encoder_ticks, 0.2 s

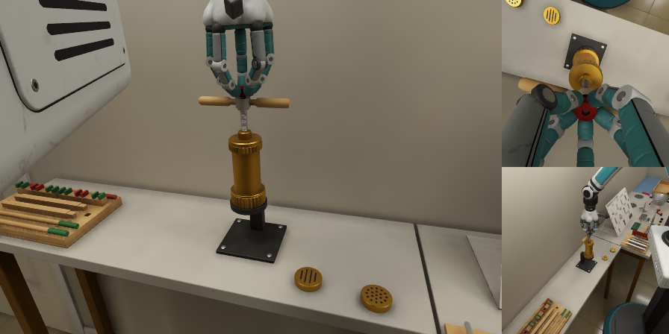R joints 26 26 117 0 37 -55, 478 -208 327, 0 0 -100, 88 48 0, 19, tips 0 -18 147, 17 -6 146, 10 15 146, -10 14 146, -16 -4 147. Torso joints 910. Base. Camera -67 -163 433, 90 -9 -42, -12 -99 -5
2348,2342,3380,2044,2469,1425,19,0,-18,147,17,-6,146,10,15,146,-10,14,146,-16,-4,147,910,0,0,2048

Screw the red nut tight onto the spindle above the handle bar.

2348,2342,3380,2048,2471,1717,4,0,-4,139,-1,2,136,0,-1,136,0,0,137,3,-2,136,910,0,0,2048
